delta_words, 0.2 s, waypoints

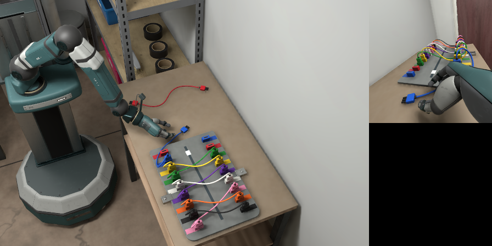R -65 1393 1143, 75 57 32, 40 0 -92, 25, tips 15 19 124, 15 74 125, 6 44 74. Base. Camera 1434, 0 76 65, 100 0 0

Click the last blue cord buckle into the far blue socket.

R right 10 up 1 away 5 tipnear 3 ccw 4 tipleft 5 open 1t500500500i500500500m500500501 B500500500
